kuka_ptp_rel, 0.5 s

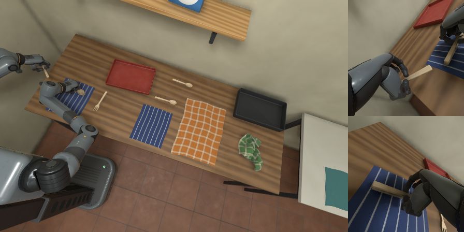R joints 44 4 -62 76 3 -89 88, 579 84 22, 0 0 -100, 95 -32 0, 0, tips 17 33 107, 25 54 109, 6 45 65, -13 42 58. L joints 32 60 -35 95 68 -53 -1, 641 288 87, 0 -1 -100, -86 51 -1, 0, tips 17 -33 108, 25 -54 109, 6 -44 65, -13 -42 58. Torso joints 706. Base. Camera 168 -585 1146, 35 -2 -94, 24 -96 11

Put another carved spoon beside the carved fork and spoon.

R: PTP_REL {A1 -0.47, A2 -0.90, A3 -0.37, A4 -2.11, A5 -0.78, A6 0.27, A7 2.09}
R: GRIP(0.0)
